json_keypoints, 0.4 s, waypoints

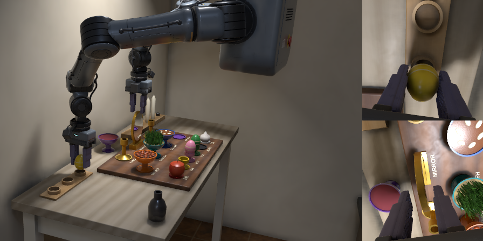R 461 -64 179, 0 0 -100, -100 -10 0, 32. L 508 252 53, 0 0 -100, 100 -5 0, 41. Base. Camera -281 1340 634, 35 -89 -30, -92 -38 7
{"right": {"points": [460.3, -63.7, 298.7, 486.3, -61.2, 178.7, 434.9, -66.3, 178.6]}, "left": {"points": [507.8, 252.2, 173.4, 538.2, 250.8, 53.4, 477.5, 254.0, 53.4]}, "base": [0.0, 0.0, 0.000]}

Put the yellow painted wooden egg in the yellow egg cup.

{"right": {"points": [478.9, -114.6, 326.2, 508.8, -111.8, 206.3, 449.2, -117.6, 206.2]}, "left": {"points": [463.0, 218.8, 220.2, 491.1, 217.5, 100.2, 435.2, 220.5, 100.2]}, "base": [-0.1, 0.0, 0.000]}
